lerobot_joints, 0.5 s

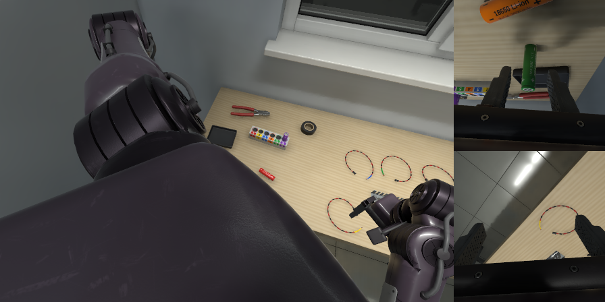R joints 15 -8 -36 95 7 -112 30, 443 31 244, 0 0 -100, 0 100 0, 110. L joints 22 80 -116 99 45 -34 104, 229 503 59, 56 32 -76, -50 87 0, 44. Torso joints 916. Camera 85 66 813, 24 48 -84, 90 -44 0
{"right_j1.pos": 15.5, "right_j2.pos": -8.2, "right_j3.pos": -35.7, "right_j4.pos": 94.9, "right_j5.pos": 6.7, "right_j6.pos": -112.3, "right_j7.pos": 30.1, "right_grip.pos": 100, "left_j1.pos": 21.8, "left_j2.pos": 80.5, "left_j3.pos": -116.3, "left_j4.pos": 98.6, "left_j5.pos": 45.4, "left_j6.pos": -34.3, "left_j7.pos": 104.2, "left_grip.pos": 40, "t1.pos": 916.4}

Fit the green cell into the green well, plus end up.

{"right_j1.pos": 15.4, "right_j2.pos": -8.1, "right_j3.pos": -35.7, "right_j4.pos": 95.0, "right_j5.pos": 6.7, "right_j6.pos": -112.3, "right_j7.pos": 30.1, "right_grip.pos": 100, "left_j1.pos": 22.1, "left_j2.pos": 78.5, "left_j3.pos": -115.3, "left_j4.pos": 95.1, "left_j5.pos": 42.8, "left_j6.pos": -33.7, "left_j7.pos": 106.6, "left_grip.pos": 28, "t1.pos": 916.4}
